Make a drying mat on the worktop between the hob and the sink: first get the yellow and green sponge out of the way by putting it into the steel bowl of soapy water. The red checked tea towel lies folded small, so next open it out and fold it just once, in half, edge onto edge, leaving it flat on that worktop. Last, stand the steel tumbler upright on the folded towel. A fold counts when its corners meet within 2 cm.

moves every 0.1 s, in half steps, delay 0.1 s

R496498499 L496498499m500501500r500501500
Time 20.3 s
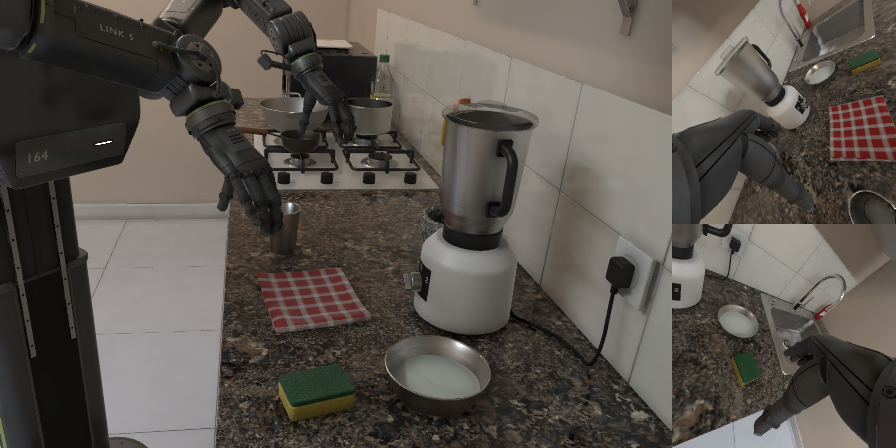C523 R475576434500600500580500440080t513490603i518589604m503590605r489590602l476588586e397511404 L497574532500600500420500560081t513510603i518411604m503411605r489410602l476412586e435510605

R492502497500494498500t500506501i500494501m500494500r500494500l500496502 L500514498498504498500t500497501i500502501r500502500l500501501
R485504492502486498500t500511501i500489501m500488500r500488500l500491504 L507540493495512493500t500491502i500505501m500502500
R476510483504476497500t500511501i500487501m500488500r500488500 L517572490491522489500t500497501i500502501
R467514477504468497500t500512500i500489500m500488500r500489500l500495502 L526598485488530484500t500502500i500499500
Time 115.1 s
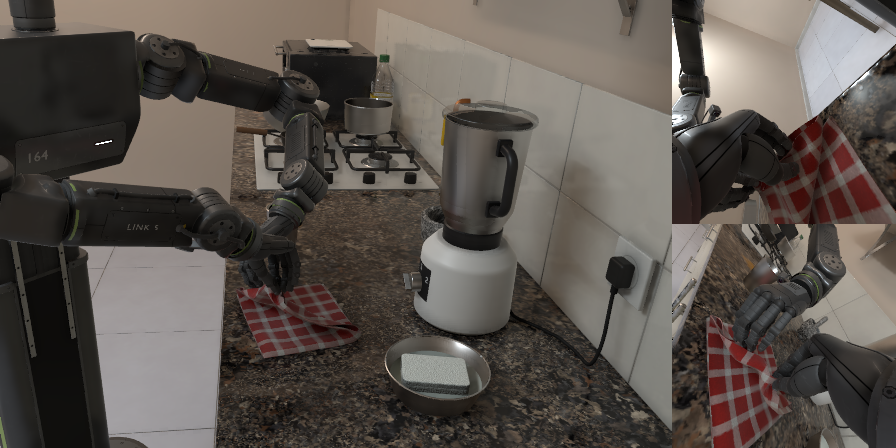C523 R483619463530595504544482588000t512534605i518544606m504540605r489538602l477540591e403560399 L474628480514585450584516552018t513476604i518445605m504445605r490445602l476443592e479567580

hold
hold
hold
hold
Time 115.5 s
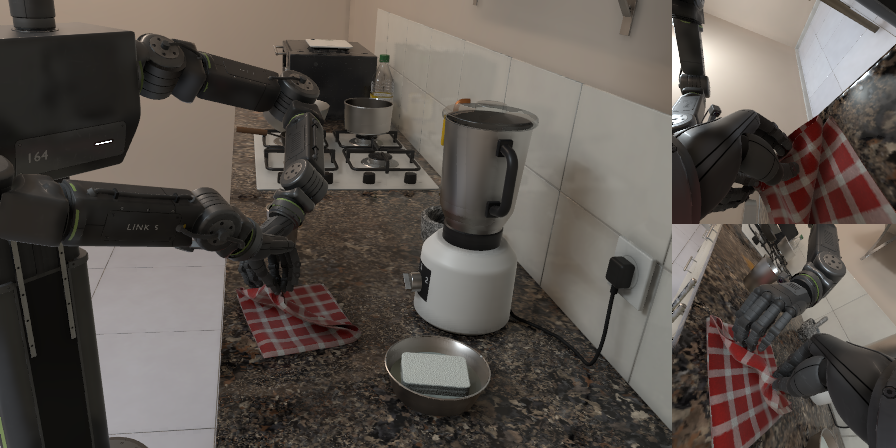C523 R483619463530595504544482588000t512534605i518544606m504540605r489538602l477540591e403560399 L474628480514585450584516552018t513476604i518445605m504445605r490445602l476443592e479567580

hold
hold
hold
hold
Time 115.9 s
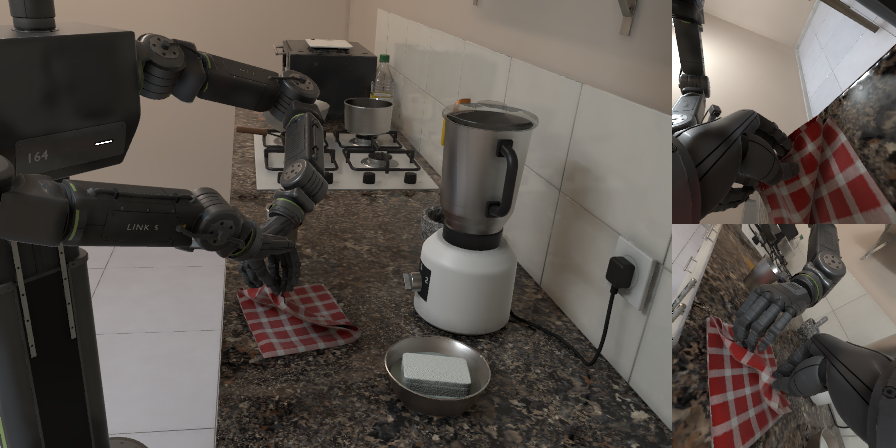C523 R483619463530595504544482588000t512534605i518544606m504540605r489538602l477540591e403560399 L474628480514585450584516552018t513476604i518445605m504445605r490445602l476443592e479567580

hold
hold
hold
hold
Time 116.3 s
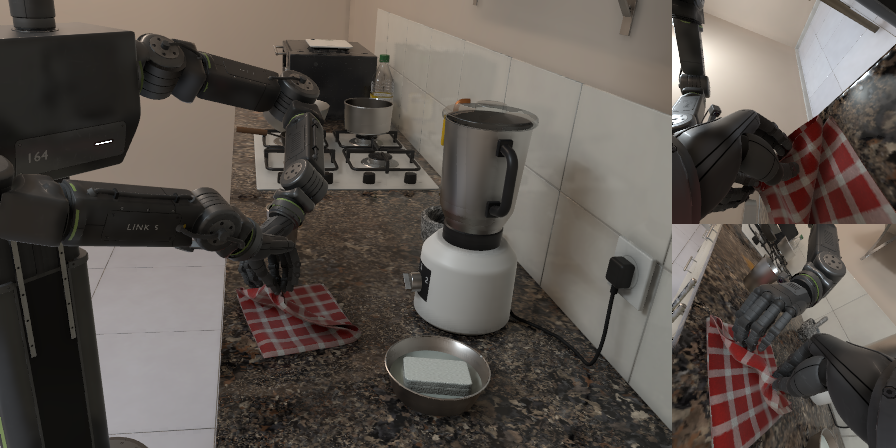C523 R483619463530595504544482588000t512534605i518544606m504540605r489538602l477540591e403560399 L474628480514585450584516552018t513476604i518445605m504445605r490445602l476443592e479567580

hold
hold
hold
hold
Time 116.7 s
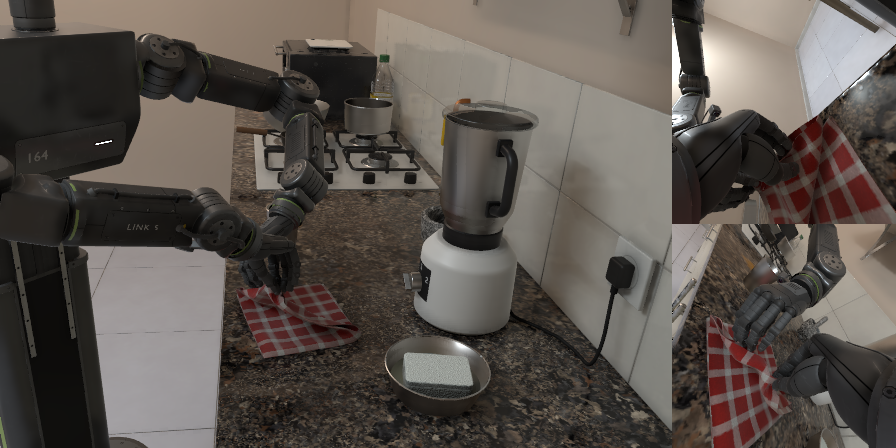C523 R483619463530595504544482588000t512534605i518544606m504540605r489538602l477540591e403560399 L474628480514585450584516552018t513476604i518445605m504445605r490445602l476443592e479567580

hold
hold
hold
hold
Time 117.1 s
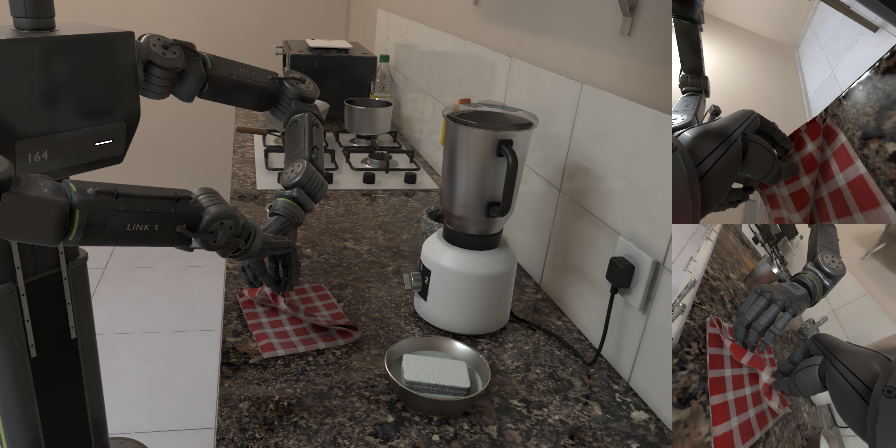C523 R483619463530595504544482588000t512534605i518544606m504540605r489538602l477540591e403560399 L474628480514585450584516552018t513476604i518445605m504445605r490445602l476443592e479567580

hold
hold
hold
hold
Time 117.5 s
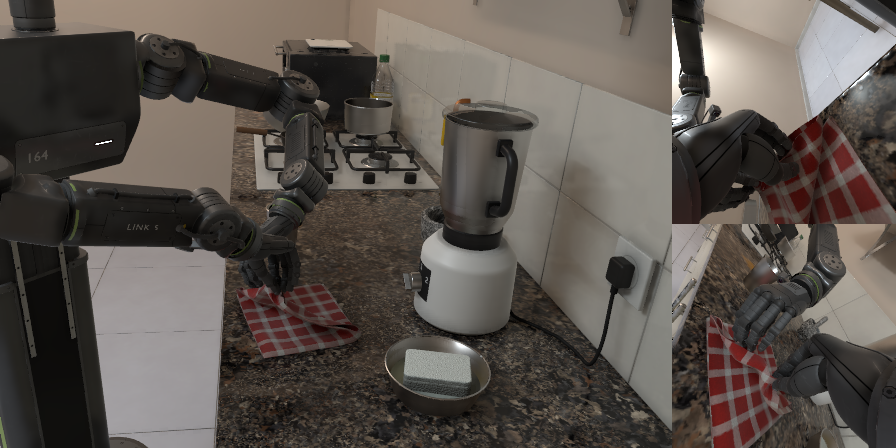C523 R483619463530595504544482588000t512534605i518544606m504540605r489538602l477540591e403560399 L474628480514585450584516552018t513476604i518445605m504445605r490445602l476443592e479567580

hold
hold
hold
hold
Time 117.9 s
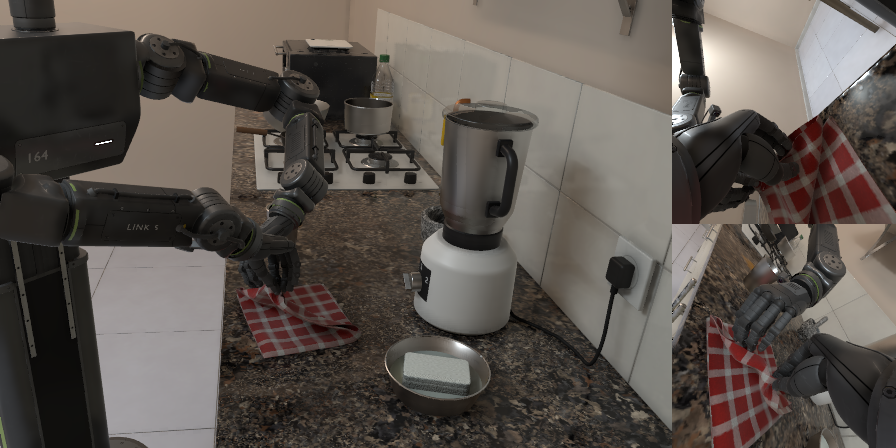C523 R483619463530595504544482588000t512534605i518544606m504540605r489538602l477540591e403560399 L474628480514585450584516552018t513476604i518445605m504445605r490445602l476443592e479567580

hold
hold
hold
hold
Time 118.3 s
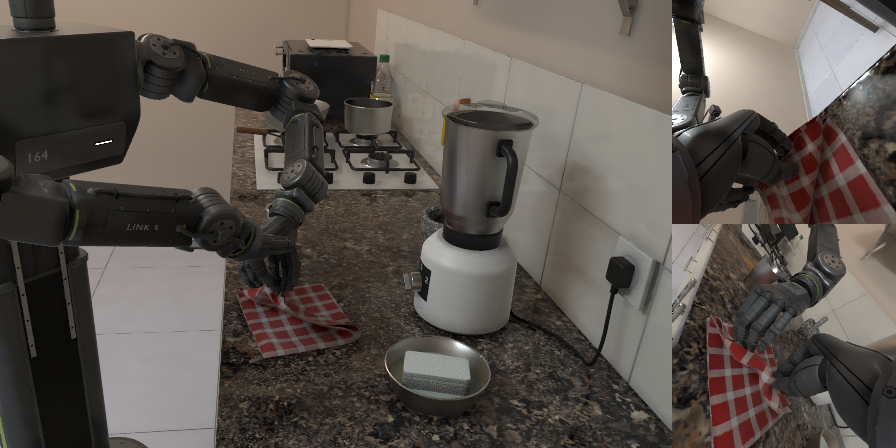C523 R483619463530595504544482588000t512534605i518544606m504540605r489538602l477540591e403560399 L474628480514585450584516552018t513476604i518445605m504445605r490445602l476443592e479567580

L490496497
L485494494
L485494494
hold
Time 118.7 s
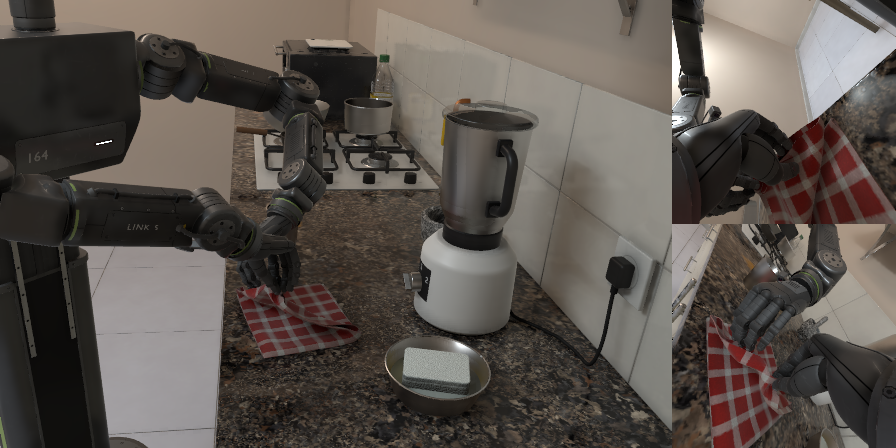C523 R483619463530595504544482588000t512534605i518544606m504540605r489538602l477540591e403560399 L473627479514585450584516552018t513476604i518445605m504445605r490445602l476443592e479567580

hold
hold
hold
hold
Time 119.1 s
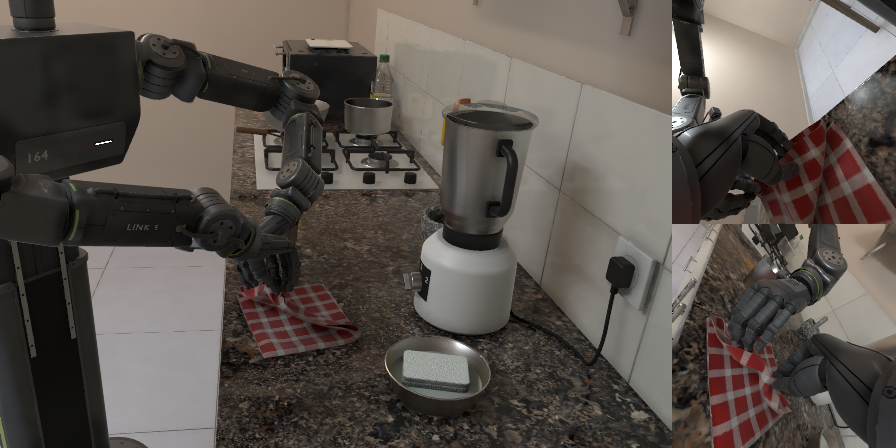C523 R483619463530595504544482588000t512534605i518544606m504540605r489538602l477540591e403560399 L473627479514585450584516552018t513476604i518445605m504445605r490445602l476443592e479567580

hold
hold
hold
hold
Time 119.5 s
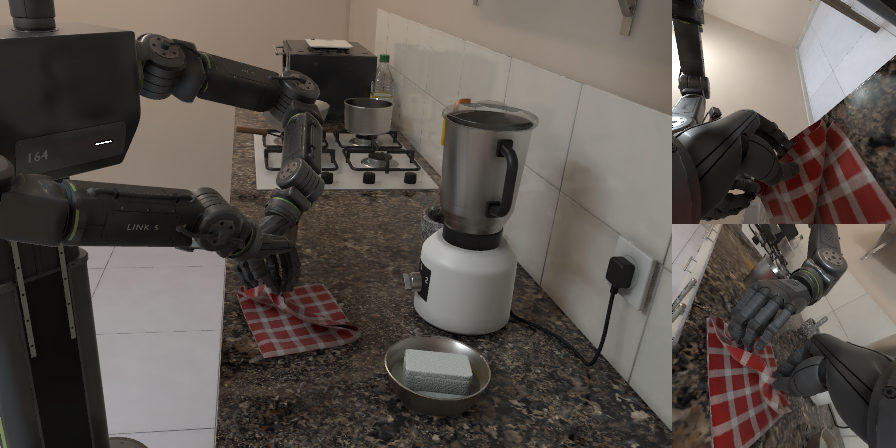C523 R483619463530595504544482588000t512534605i518544606m504540605r489538602l477540591e403560399 L473627479514585450584516552018t513476604i518445605m504445605r490445602l476443592e479567580

hold
hold
hold
hold
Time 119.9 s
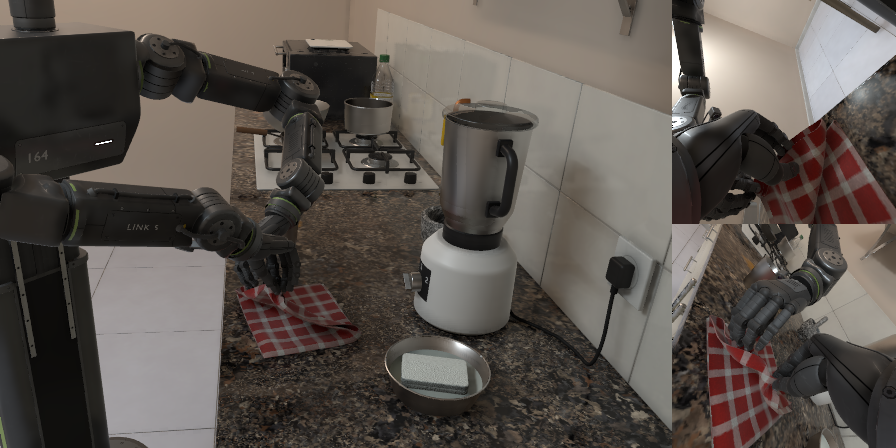C523 R483619463530595504544482588000t512534605i518544606m504540605r489538602l477540591e403560399 L473627479514585450584516552018t513476604i518445605m504445605r490445602l476443592e479567580

hold
hold
hold
hold
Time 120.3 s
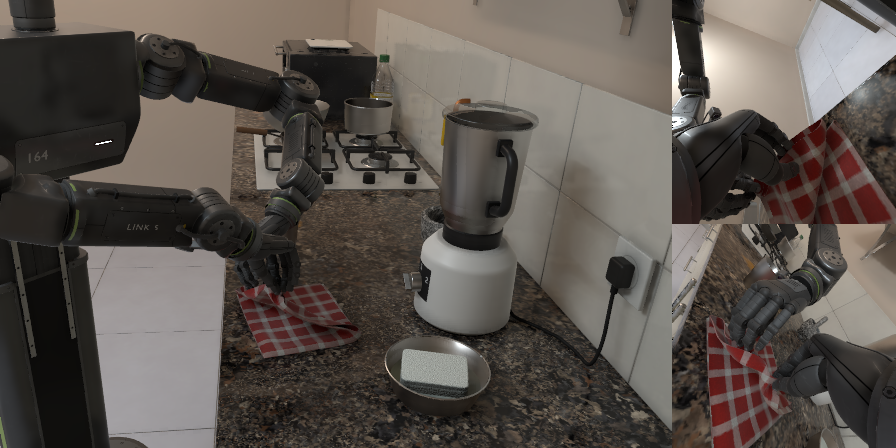C523 R483619463530595504544482588000t512534605i518544606m504540605r489538602l477540591e403560399 L473627479514585450584516552018t513476604i518445605m504445605r490445602l476443592e479567580

hold
hold
hold
hold
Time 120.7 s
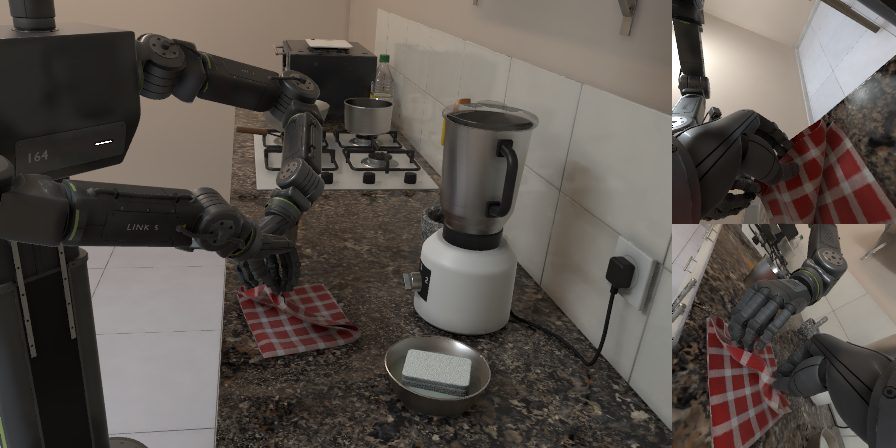C523 R483619463530595504544482588000t512534605i518544606m504540605r489538602l477540591e403560399 L473627479514585450584516552018t513476604i518445605m504445605r490445602l476443592e479567580

hold
hold
hold
hold
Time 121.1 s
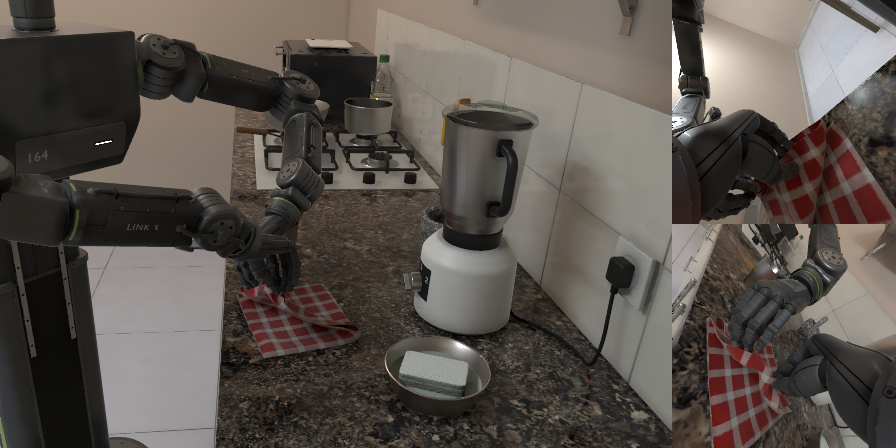C523 R483619463530595504544482588000t512534605i518544606m504540605r489538602l477540591e403560399 L473627479514585450584516552018t513476604i518445605m504445605r490445602l476443592e479567580

hold
hold
hold
hold
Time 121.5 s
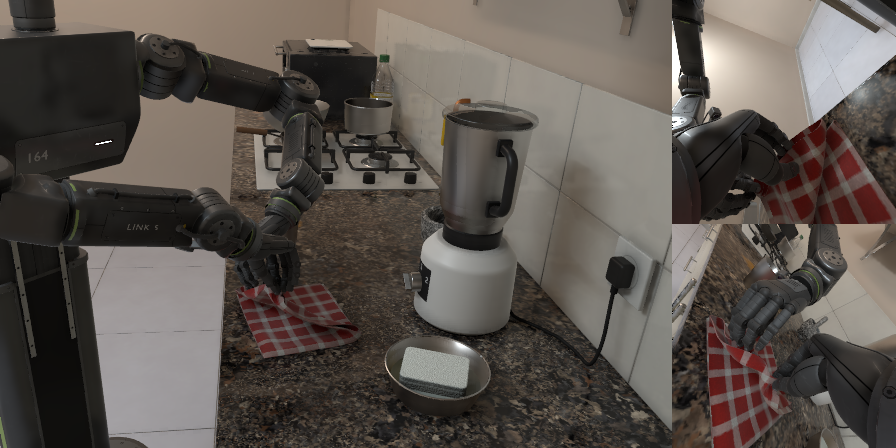C523 R483619463530595504544482588000t512534605i518544606m504540605r489538602l477540591e403560399 L473627479514585450584516552018t513476604i518445605m504445605r490445602l476443592e479567580

hold
hold
L506498503509502505500
L513500506517504510500
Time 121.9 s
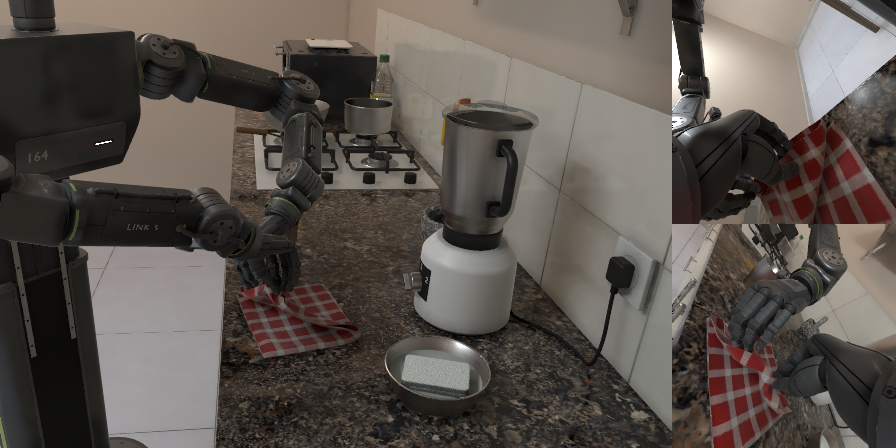C523 R483619463530595504544482588000t512534605i518544606m504540605r489538602l477540591e403560399 L473627479514585450584516552018t513476604i518445605m504445605r490445602l476443592e479567580

L521500509522504513500
L521500509522504513500
L515498506517504510500
hold
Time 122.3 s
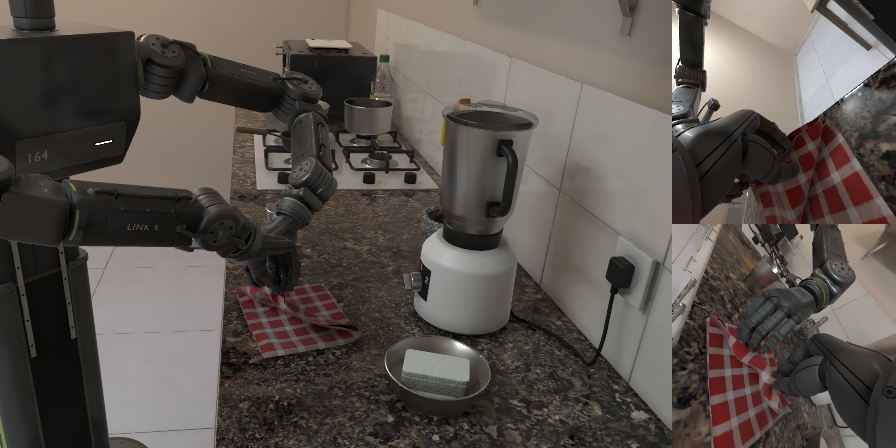C523 R483619463530595504544482588000t512534605i518544606m504540605r489538602l477540591e403560399 L476627480507591460584516552018t513476604i518445605m504445605r490445602l476443592e480567577

hold
hold
hold
hold
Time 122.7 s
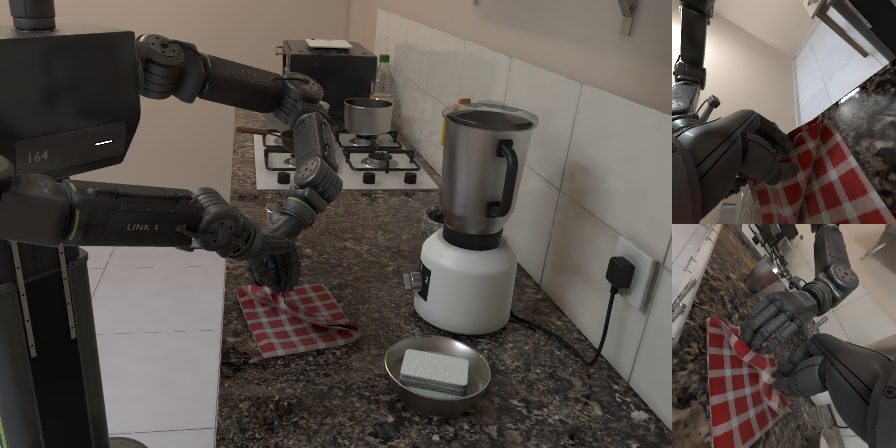C523 R483619463530595504544482588000t512534605i518544606m504540605r489538602l477540591e403560399 L477627481505592462584517551018t513476604i518445605m504445605r490445602l476443592e481567576

hold
L493486505493498495500
L487472510483496490500
L474466511478494485500
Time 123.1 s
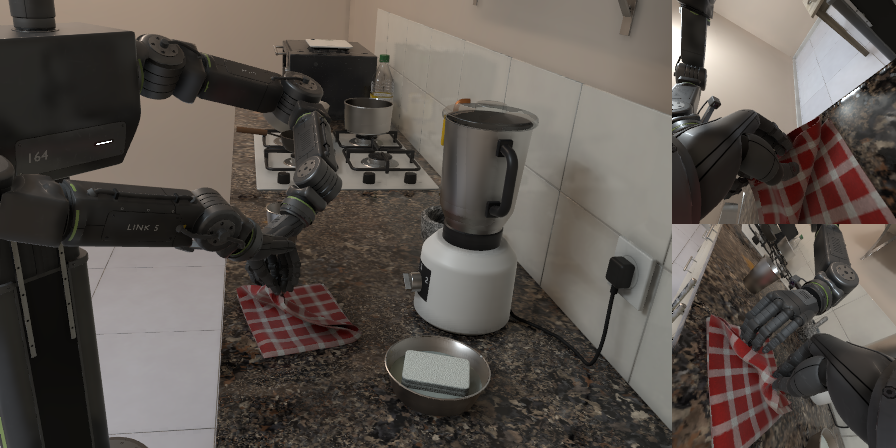C523 R483619463530595504544482588000t512534605i518544606m504540605r489538602l477540591e403560399 L477627481505592461584517551018t513476604i518445605m504445605r490445602l476443592e481567576

L467472508478496485500
L471482504483498490500
hold
hold
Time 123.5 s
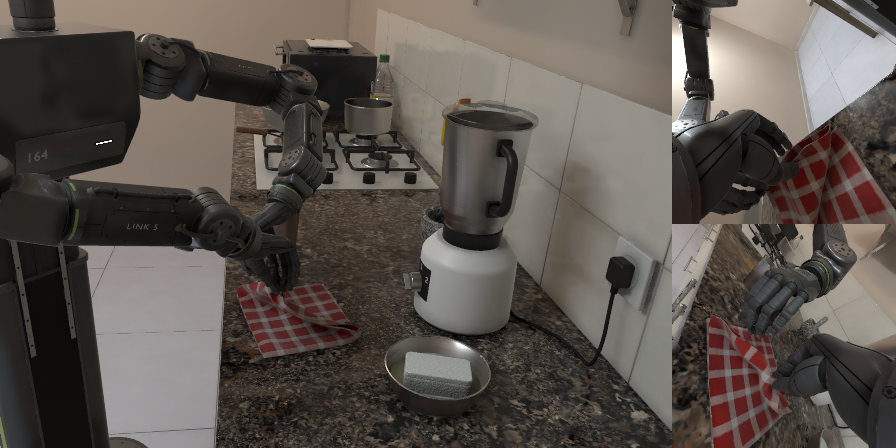C523 R483619463530595504544482588000t512534605i518544606m504540605r489538602l477540591e403560399 L473622482514586450584516552018t513476604i518445605m504445605r490445602l476443592e478564583

hold
hold
hold
hold
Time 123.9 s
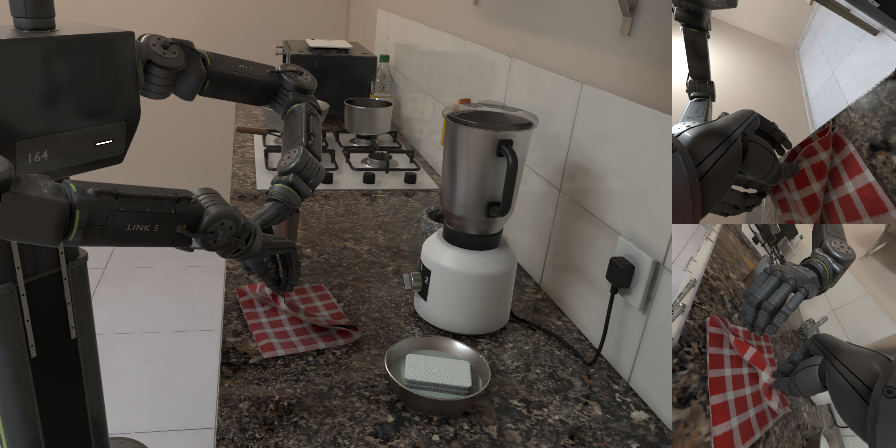C523 R483619463530595504544482588000t512534605i518544606m504540605r489538602l477540591e403560399 L472622482514585450584517551018t513476604i518445605m504445605r490445602l476443592e477564584

hold
hold
hold
hold
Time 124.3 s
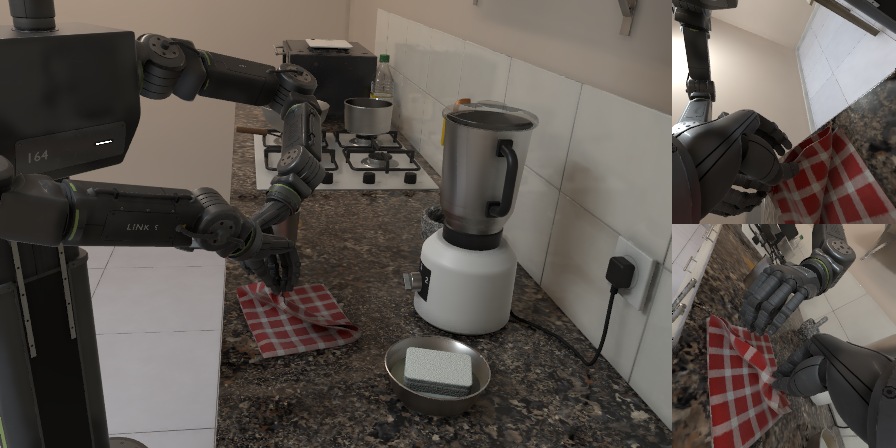C523 R483619463530595504544482588000t512534605i518544606m504540605r489538602l477540591e403560399 L472622482514585450584517551018t513476604i518445605m504445605r490445602l476443592e477564584

hold
hold
hold
hold
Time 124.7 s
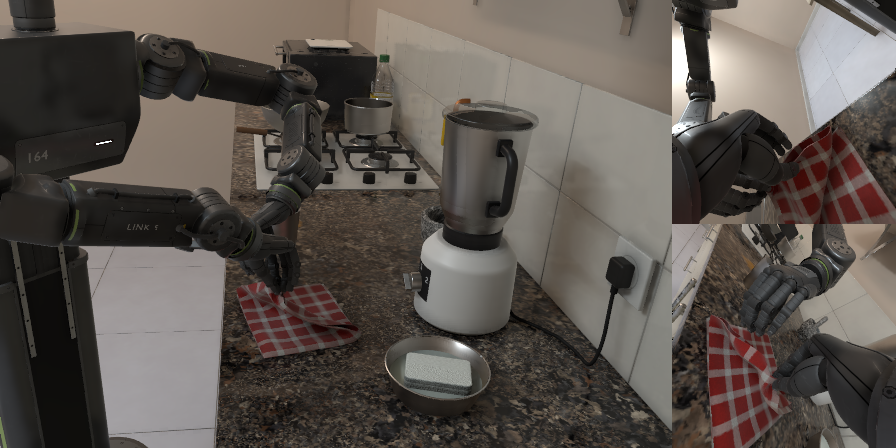C523 R483619463530595504544482588000t512534605i518544606m504540605r489538602l477540591e403560399 L472622482514585450584517551018t513476604i518445605m504445605r490445602l476443592e477564584

hold
hold
hold
hold
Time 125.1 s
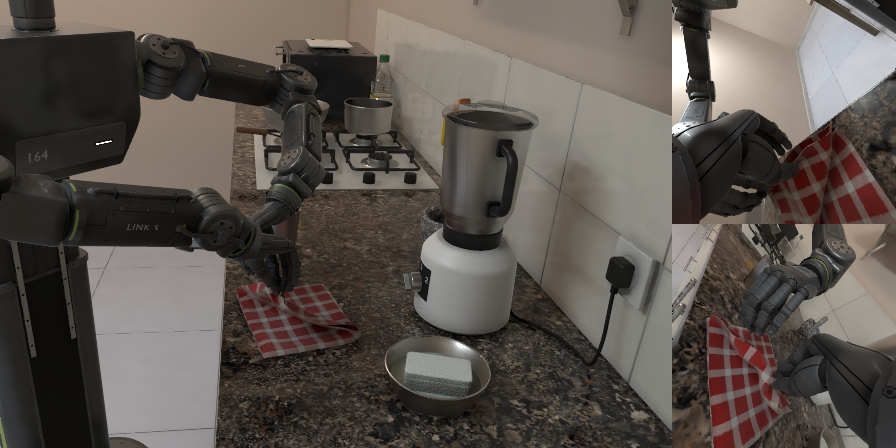C523 R483619463530595504544482588000t512534605i518544606m504540605r489538602l477540591e403560399 L472622482514585450584517551018t513476604i518445605m504445605r490445602l476443592e477564584

hold
hold
hold
hold
